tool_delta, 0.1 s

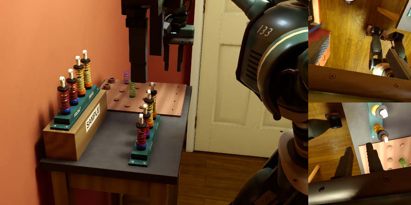R 60 339 961, 0 100 0, -99 0 14, 26. L -6 158 480, 0 100 0, 19 0 98, 110. Base. Camera 547, 1 43 90, 100 -1 0

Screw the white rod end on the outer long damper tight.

R526539510500499485500 L500500500 B500500500
